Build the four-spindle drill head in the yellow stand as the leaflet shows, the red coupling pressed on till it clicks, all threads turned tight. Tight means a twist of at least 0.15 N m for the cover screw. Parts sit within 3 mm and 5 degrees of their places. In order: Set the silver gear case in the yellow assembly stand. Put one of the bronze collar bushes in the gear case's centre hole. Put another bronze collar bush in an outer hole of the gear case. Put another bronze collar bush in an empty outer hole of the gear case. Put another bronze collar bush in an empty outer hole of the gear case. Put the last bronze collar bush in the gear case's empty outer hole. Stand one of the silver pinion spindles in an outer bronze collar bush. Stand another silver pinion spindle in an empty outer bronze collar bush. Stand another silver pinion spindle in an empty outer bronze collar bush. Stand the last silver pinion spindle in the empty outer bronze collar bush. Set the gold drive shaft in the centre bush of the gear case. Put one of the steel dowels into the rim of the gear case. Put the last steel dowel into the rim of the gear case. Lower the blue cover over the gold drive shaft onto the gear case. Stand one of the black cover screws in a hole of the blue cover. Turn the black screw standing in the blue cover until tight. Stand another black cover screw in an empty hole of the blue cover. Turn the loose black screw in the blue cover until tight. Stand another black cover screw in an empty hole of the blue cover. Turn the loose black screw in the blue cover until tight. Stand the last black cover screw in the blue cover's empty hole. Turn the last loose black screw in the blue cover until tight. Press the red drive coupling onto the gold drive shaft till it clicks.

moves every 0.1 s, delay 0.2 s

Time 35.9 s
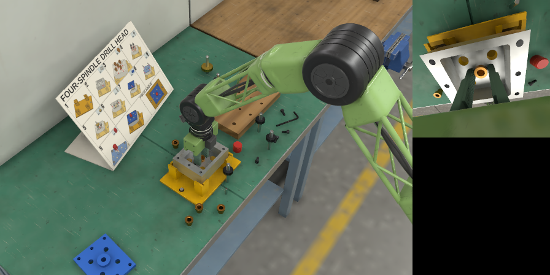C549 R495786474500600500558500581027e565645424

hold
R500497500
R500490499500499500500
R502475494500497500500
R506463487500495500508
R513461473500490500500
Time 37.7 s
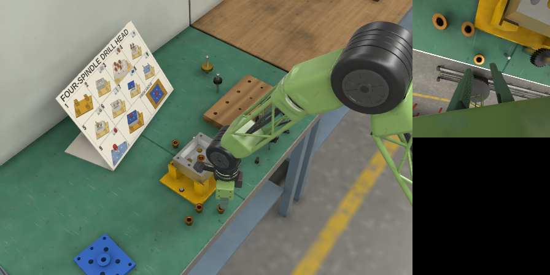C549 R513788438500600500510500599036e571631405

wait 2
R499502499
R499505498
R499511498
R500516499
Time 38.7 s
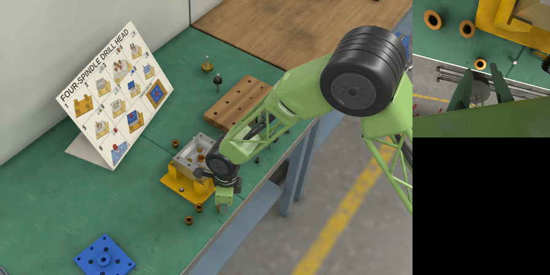C549 R512796437500600500511500599036e566636407

hold
hold
R500500500500499500477
hold
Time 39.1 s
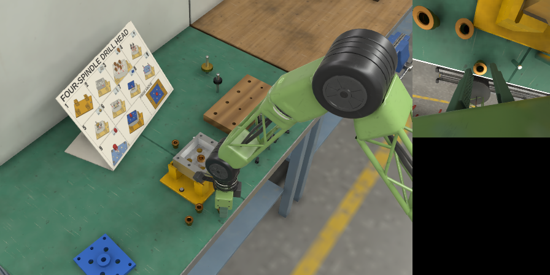C549 R512799437500600500511500599036e565637408

R499500500500500500500
hold
R500500500
hold
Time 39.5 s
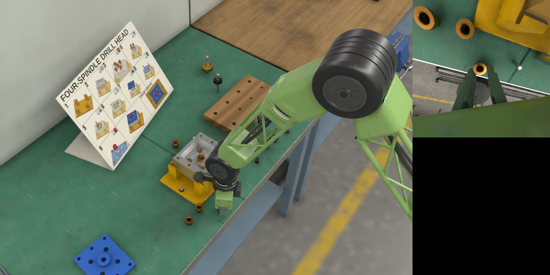C549 R512799437500600500510500600023e565637408

hold
hold
R500495500
R500488501
R498473504
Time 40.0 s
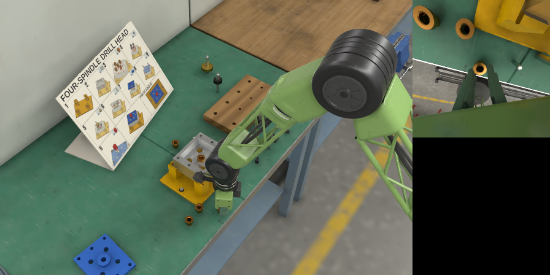C549 R512798437500600500510500600023e566636408

R494460509500499500500
R486450521500496500500
R478448534500494500500
R471456545500492500500
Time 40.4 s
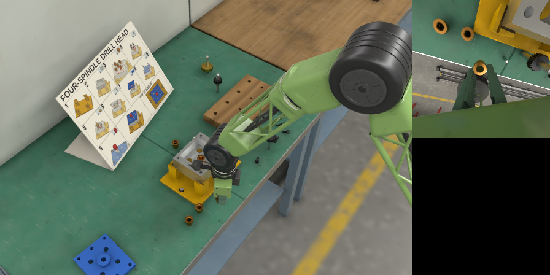C549 R509781442500600500507500600023e573629405

R468466551500491500500
R467486552500491500500
R470503548500492500500
R477519535500494500500
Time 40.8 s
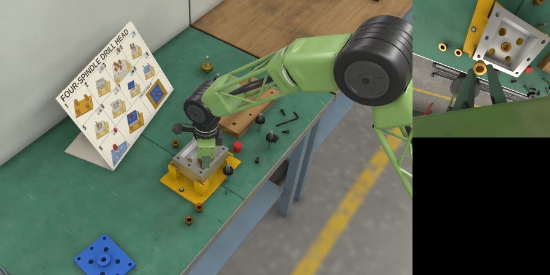C549 R495766463500600499494501600023e572633413

R486527522501496500500
R494523510
R497515503
R500506500
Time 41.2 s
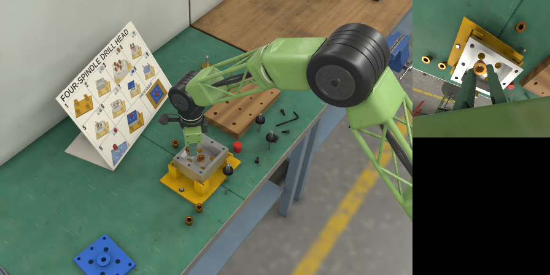C549 R488776474501600500488500599023e565644421

hold
hold
hold
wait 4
R500501500
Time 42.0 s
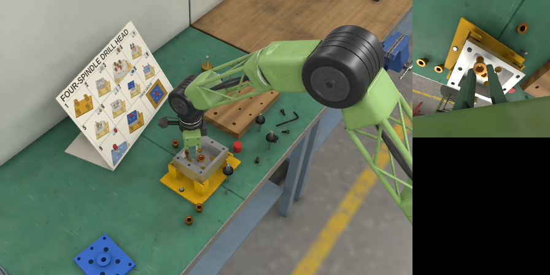C549 R488777474500600500488500599023e564644421

R499502500
R499504500
R500505500
R500505500
R500505500
